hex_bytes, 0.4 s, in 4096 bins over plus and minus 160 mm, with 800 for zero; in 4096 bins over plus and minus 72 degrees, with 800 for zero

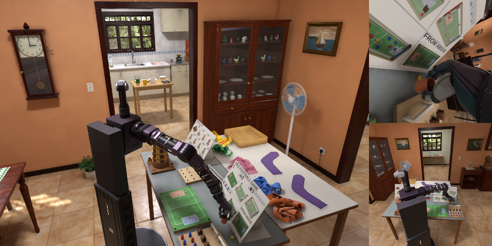R 211 1030 1083, -17 94 -30, 87 0 -50, 27, tips 13 17 104, 20 57 105, 5 57 105, -9 35 48, -18 35 43. Base. Camera 1127, -1 38 93, 100 2 0

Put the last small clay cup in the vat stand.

9393F76266E47FF4FAD868008008007FE7F07F580080080080380D7F2800800800800800800
